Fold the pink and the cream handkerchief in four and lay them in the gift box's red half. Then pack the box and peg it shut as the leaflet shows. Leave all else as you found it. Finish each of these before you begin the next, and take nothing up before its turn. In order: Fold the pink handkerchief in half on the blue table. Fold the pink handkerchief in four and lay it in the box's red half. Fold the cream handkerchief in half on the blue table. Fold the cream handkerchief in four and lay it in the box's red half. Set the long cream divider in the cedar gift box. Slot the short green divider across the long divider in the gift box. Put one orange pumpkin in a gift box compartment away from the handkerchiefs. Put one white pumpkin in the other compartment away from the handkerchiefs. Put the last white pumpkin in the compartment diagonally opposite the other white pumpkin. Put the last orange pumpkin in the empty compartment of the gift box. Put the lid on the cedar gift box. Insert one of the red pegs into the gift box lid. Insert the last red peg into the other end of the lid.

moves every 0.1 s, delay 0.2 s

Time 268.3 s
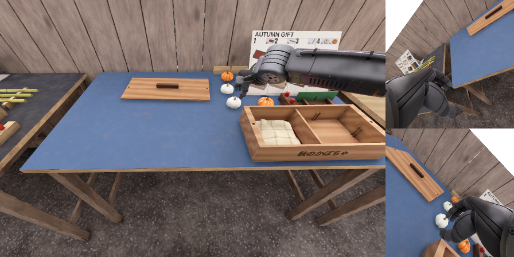C546 R543580374498598517487482598027t513520604i518559605m503559605r489559602l477561592e601531292 L386572288500600500540500408045t513489605i517433605m503432605r489432602l476430592e383547194 E500546

hold
hold
hold
B503501499
B509502498
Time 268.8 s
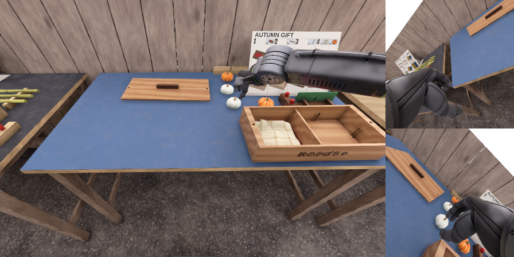C546 R542581374498598517487482598027t513520604i518559605m503559605r489559602l477561592e601531292 L386573288500600500540500408045t513489605i517433605m503432605r489432602l476430592e383548194 E500546

B519504496
B529507494
B538509492
B545510491
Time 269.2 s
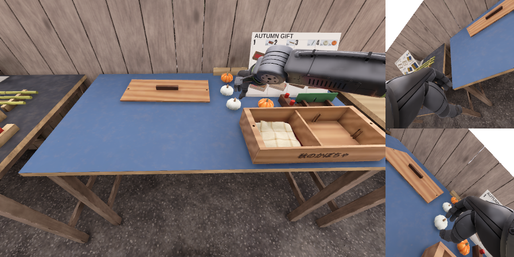C546 R543580377498598518488482598027t513520604i518559605m503559605r489559602l477561592e600531297 L386573292500600500540500408045t513489605i517433605m503432605r489432602l476430592e382548201 E500546

B551511490
B556513488
R501500500 B560513487
B562514487
